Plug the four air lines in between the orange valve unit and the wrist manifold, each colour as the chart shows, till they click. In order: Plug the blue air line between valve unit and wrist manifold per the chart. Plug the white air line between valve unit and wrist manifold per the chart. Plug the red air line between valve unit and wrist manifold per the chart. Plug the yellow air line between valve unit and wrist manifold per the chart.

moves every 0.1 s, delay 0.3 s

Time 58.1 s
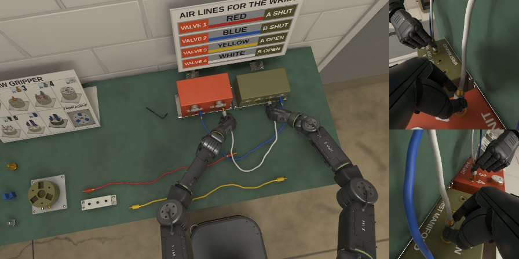C576 R581802350485554583402500482001t514531604i513551606m506538552r492536546l482535543e630747254 L532802338485555582402499482003t512471604i513449606m506462553r492463547l482465543e482753237

hold
hold
hold
Lt503485495
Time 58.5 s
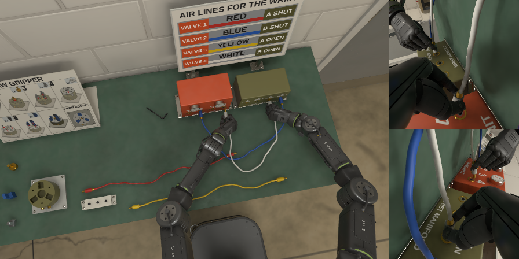C576 R581802350485554583402500482001t514531604i513551606m506538552r492536546l482535543e630747254 L533803337485555582402499482003t511471604i514449606m506462553r492463547l482465543e482754236

hold
L499499497
hold
Lt504485495
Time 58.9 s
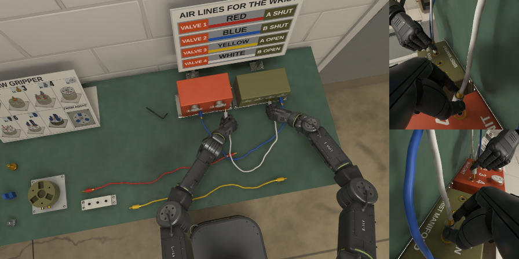C576 R581802350485554583402500482001t514531604i513551606m506538552r492536546l482535543e630747254 L533803337485554582402499483003t512471604i514449606m506462553r492463547l482465543e482754236

hold
hold
hold
L499500498
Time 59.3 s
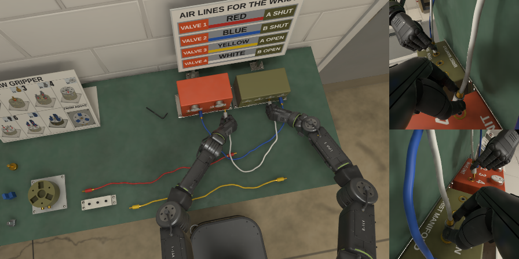C576 R581802350485554583402500482001t514531604i513551606m506538552r492536546l482535543e630747254 L532803337485554582402499482003t513471604i514449606m506462553r492463547l482465543e482754236

L497501499
L497502500
L496502501
L497502501
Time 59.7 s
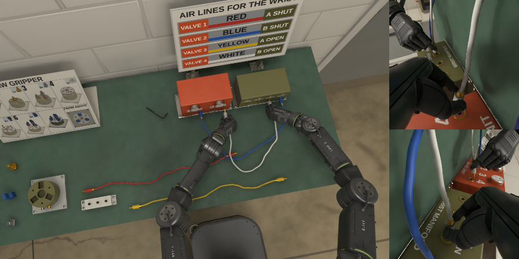C576 R581802350485554583402500482001t514531604i513551606m506538552r492536546l482535543e630747254 L532803337485554583402499483003t513471604i514449606m506462553r492463547l482465543e482754236

L497501501
hold
hold
hold
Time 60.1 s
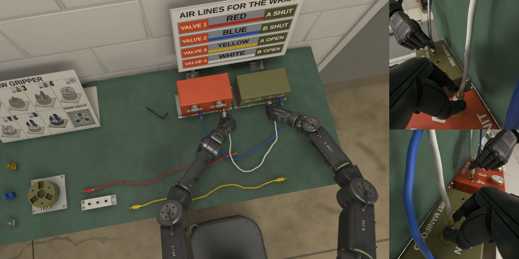C576 R581802350485554583402500482001t514531604i513551606m506538552r492536546l482535543e630747254 L531804338485554583402499483003t513471604i514449606m506462553r492463547l482465543e482752237

Lt504485495
hold
hold
Rt502526487i506471485
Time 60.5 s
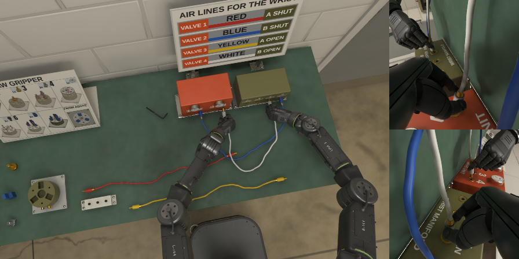C576 R581802350485554583402500482001t514531604i513551606m506538552r492536546l482535543e630747254 L531804338485554583402499483003t514471605i514449606m506462553r492463547l482465543e482752238

hold
L500498498
L501498499
L501497500
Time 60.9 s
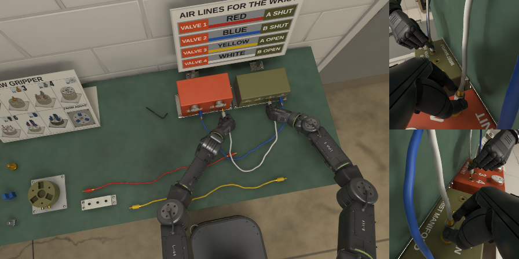C576 R581802350485554583402500482001t514531604i513551606m506538552r492536546l482535543e630747254 L531804338485554582402499483003t516471605i514449606m506462553r492463547l482465543e482752238

L501497501
L501497500t500486495
L501498499
hold
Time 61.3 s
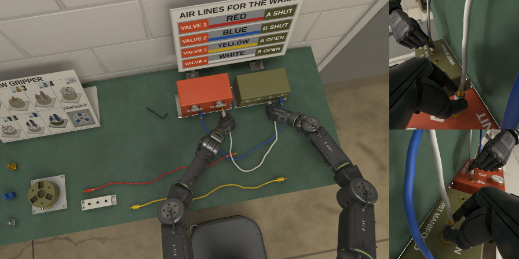C576 R581802350485554583402500482001t514531604i513551606m506538552r492536546l482535543e630747254 L531804339485554582402499483003t516471605i514449606m506462553r492463547l482465543e483751238

hold
hold
L501498498
L502497498
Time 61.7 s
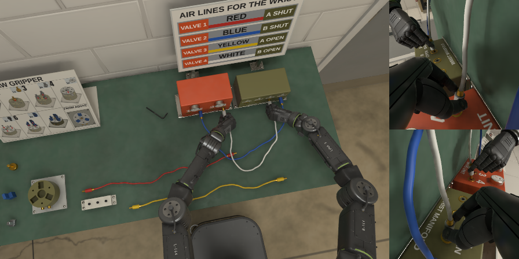C576 R581802350485554583402500482001t514531604i513551606m506538552r492536546l482535543e630747254 L532804339485555582402499483003t515471605i514449606m506462553r492463547l482465543e483750239

L502497499
L501498499
L500498500
L499498500
L498496499
L498494498500500499500
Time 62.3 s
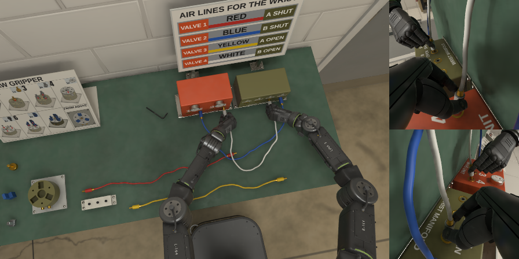C576 R581802350485554583402500482001t514531604i513551606m506538552r492536546l482535543e630747254 L532804340485554583402499483003t515471605i514449606m506462553r492463547l482465543e484749240

L498494497
L498494498t500484494i501517493
L498495499t501481493i502520492
L499495499t501479491i504522491
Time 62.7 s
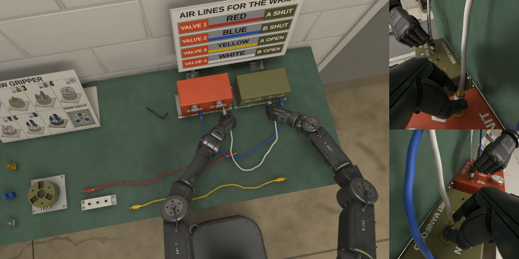C576 R581802350485554583402500482001t514531604i513551606m506538552r492536546l482535543e630747254 L532803340485555582402500483003t515471605i514449606m506462553r492463547l482465543e484748240

Lt502476489i505524489
Lt501473487i505527487
Lt502472486i506529485
hold
